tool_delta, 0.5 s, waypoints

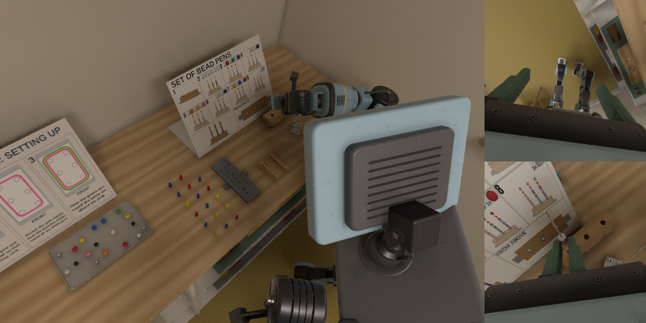R 202 832 825, -16 71 69, 97 0 23, 11. L 123 697 73, 0 100 0, 10 0 100, 110. Base. Camera 1741, 7 83 55, 100 -8 0

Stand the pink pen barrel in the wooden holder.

R484498515500500500489 B500500500
